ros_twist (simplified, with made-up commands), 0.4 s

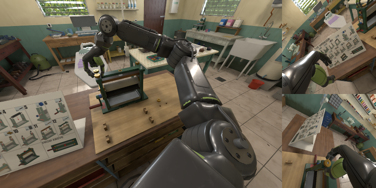R 543 -161 284, 0 0 -100, 64 77 0, 29, tips 15 25 124, 24 68 126, 6 69 126, -10 40 66, -21 39 60. L 352 331 340, 0 0 -100, -97 26 0, 40, tips 14 -20 124, 24 -74 126, 7 -75 125, -10 -40 66, -22 -40 59. Base. Head -41 42. Camera 85 -54 527, 56 -49 -67, -65 -76 0

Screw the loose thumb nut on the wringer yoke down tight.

right_twist: {linear: {x: 0.003, y: 0.001, z: -0.002}, angular: {x: 0.01, y: -0.01, z: 1.15}}
right_gripper: {position: 0.007}
right_thumb: {thumb_x: 0.000, thumb_y: 0.016, thumb_z: -0.005}
right_index: {index_x: -0.002, index_y: -0.006, index_z: -0.001}
right_middle: {middle_x: 0.000, middle_y: -0.007, middle_z: -0.005}
right_ring: {ring_x: 0.000, ring_y: 0.000, ring_z: -0.005}
right_little: {little_x: 0.000, little_y: 0.003, little_z: -0.003}
left_twist: {linear: {x: 0.002, y: 0.003, z: -0.001}, angular: {x: 0.00, y: 0.00, z: 0.00}}
left_gripper: {position: 0.040}
left_thumb: {thumb_x: 0.000, thumb_y: 0.000, thumb_z: 0.000}
left_index: {index_x: 0.000, index_y: 0.000, index_z: 0.000}
left_middle: {middle_x: 0.000, middle_y: 0.000, middle_z: 0.000}
left_ring: {ring_x: 0.000, ring_y: 0.000, ring_z: 0.000}
left_little: {little_x: 0.000, little_y: 0.000, little_z: 0.000}
cmd_vel: {linear: {x: 0.000, y: 0.000}, angular: {z: 0.000}}
head: {pan: 0.00, tilt: 0.00}
